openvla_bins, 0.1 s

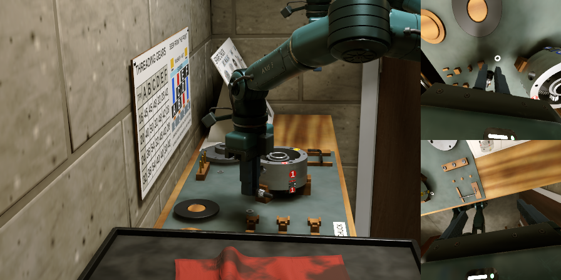R 283 -205 1520, 3 96 29, 17 -29 94, 110. L 80 94 1147, 3 96 29, 57 -26 78, 17. Base. Camera 505, -3 -95 -30

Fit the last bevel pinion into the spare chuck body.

128 128 128 128 128 128 255 127 126 130 127 90 117 25 128 128 128
